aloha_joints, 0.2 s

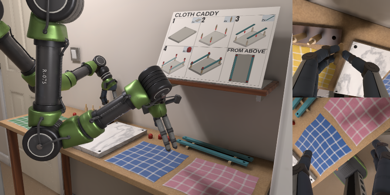R joints 50 -15 138 55 -106 98, 359 -371 172, 34 -6 -94, -61 -77 -17, 126, tips 0 -75 146, 12 74 147, -12 74 147. L joints 1 30 76 40 -97 106, 656 165 116, 0 0 -100, 17 -99 0, 5, tips 0 9 144, 12 -12 146, -12 -14 146. Torso joints 665. Base. Camera -332 -792 501, 79 56 -24, 58 -81 1
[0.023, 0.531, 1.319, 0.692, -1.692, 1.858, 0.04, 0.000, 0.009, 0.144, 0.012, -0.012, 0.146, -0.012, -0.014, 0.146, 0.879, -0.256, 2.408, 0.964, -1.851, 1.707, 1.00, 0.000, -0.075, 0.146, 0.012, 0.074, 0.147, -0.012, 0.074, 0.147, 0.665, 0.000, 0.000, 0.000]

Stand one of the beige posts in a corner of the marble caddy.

[-0.065, 0.533, 1.325, 0.654, -1.667, 1.917, 0.00, 0.000, -0.013, 0.132, 0.012, 0.006, 0.137, -0.012, 0.008, 0.135, 0.879, -0.255, 2.407, 0.964, -1.851, 1.707, 1.00, 0.000, -0.075, 0.146, 0.012, 0.074, 0.147, -0.012, 0.074, 0.147, 0.665, 0.000, 0.000, 0.000]
